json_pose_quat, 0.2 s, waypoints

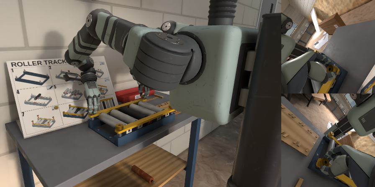R 475 -155 77, -1 -1 -100, -97 25 1, 19, tips 11 24 104, 20 55 105, 5 55 105, -8 36 47. L 477 147 76, -1 0 -100, 96 -27 -1, 19, tips 13 -23 104, 20 -53 105, 5 -55 105, -9 -36 47. Base. Camera -173 524 375, 67 -68 -29, -71 -71 2
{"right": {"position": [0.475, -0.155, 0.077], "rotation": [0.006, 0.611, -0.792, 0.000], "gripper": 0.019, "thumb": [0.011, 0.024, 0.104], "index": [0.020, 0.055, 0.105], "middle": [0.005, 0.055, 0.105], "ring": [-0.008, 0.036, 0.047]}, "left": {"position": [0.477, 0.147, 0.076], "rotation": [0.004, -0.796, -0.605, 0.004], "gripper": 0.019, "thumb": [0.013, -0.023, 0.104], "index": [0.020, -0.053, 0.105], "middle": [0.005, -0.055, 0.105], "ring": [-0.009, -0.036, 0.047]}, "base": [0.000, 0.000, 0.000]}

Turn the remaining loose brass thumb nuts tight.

{"right": {"position": [0.475, -0.156, 0.078], "rotation": [0.005, 0.611, -0.791, 0.001], "gripper": 0.004, "thumb": [0.015, 0.038, 0.100], "index": [0.018, 0.047, 0.103], "middle": [0.005, 0.049, 0.103], "ring": [-0.008, 0.036, 0.046]}, "left": {"position": [0.476, 0.147, 0.076], "rotation": [0.005, -0.796, -0.605, 0.005], "gripper": 0.004, "thumb": [0.013, -0.035, 0.101], "index": [0.019, -0.049, 0.104], "middle": [0.005, -0.049, 0.103]}}
